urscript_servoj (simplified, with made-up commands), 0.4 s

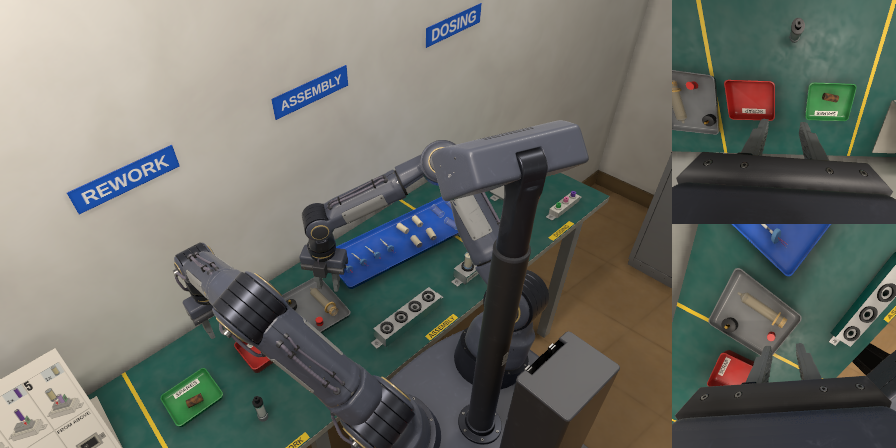R joints -9 51 36 87 -47 71 -65, 461 26 950, 0 0 -100, -80 -60 1, 34. L joints 6 27 -1 85 -22 67 -1, 502 313 990, 0 0 -100, 4 100 0, 44. Torso joints 512. Base. Camera -320 489 1985, 62 -41 -67, -62 -78 -10
right: servoj([-0.1607, 0.8941, 0.6338, 1.5144, -0.8121, 1.2419, -1.1339])
right: rq_move(176)
left: servoj([0.1086, 0.4749, -0.0115, 1.4902, -0.3791, 1.1620, -0.0126])
left: rq_move(153)
set_torso([0.512])
set_base([0.000, 0.000, 0.0000])

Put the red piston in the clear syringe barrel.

right: servoj([-0.1834, 1.0590, 0.6059, 1.4622, -0.9091, 1.1609, -1.2993])
left: servoj([0.1024, 0.5531, -0.0119, 1.4619, -0.3867, 1.1163, 0.0003])
set_base([0.000, 0.000, -0.0001])
